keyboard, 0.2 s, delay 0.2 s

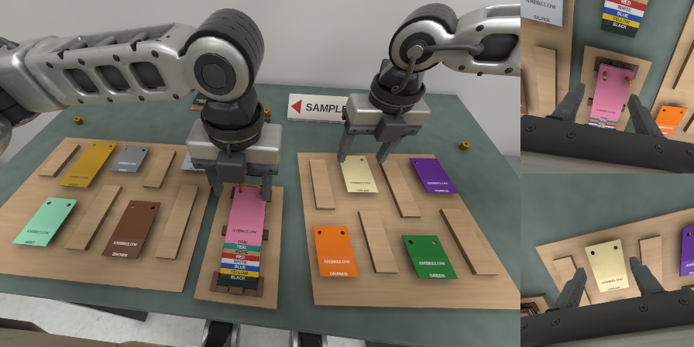R 197 322 300, 0 100 0, 100 0 -2, 66. L -30 302 206, 1 100 -1, 99 -1 -11, 66. Base. Head 6 52. Camera 374, 0 78 62, 100 0 0

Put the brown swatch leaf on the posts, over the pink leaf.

L> a43 f2 s4 k1
